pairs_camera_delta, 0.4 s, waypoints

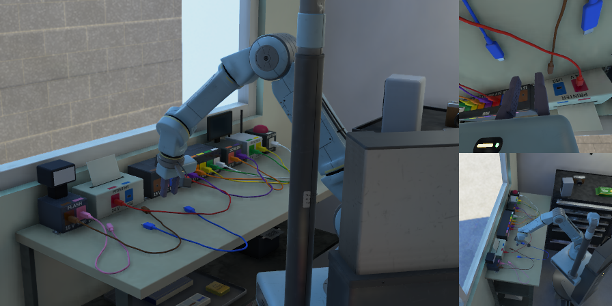R -169 102 1653, -19 87 46, -73 19 -66, 24. Base. Camera 651, 1 -96 -29

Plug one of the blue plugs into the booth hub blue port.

position x=+62 y=+8 z=+10 rotation rx=-0.1 ry=+3.4 rz=+0.8 | base forward=+0 left=+0 turn_left=+0.0
